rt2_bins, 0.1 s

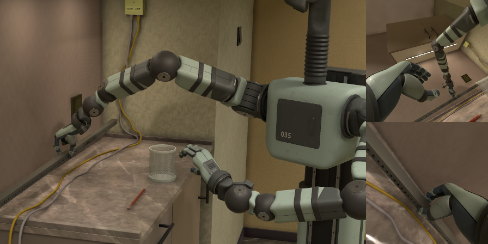R 429 -693 71, -9 -10 -99, 48 -87 4, 14, tips 13 24 105, 20 51 106, 6 52 105, -8 36 46. L 399 -166 154, -21 -94 -25, -16 29 -94, 36, tips 12 -15 104, 17 -64 105, 3 -63 106, -10 -64 102. Camera 1569 872 609, -72 -66 -22, -68 73 2

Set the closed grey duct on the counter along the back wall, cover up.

0 127 123 125 128 128 128 255 128 128 128 128 128 128 128 128 128 128 128 128 128 128 128 128 128 128 140 128 128 128 128 128 128 128 128 128 128 128 128
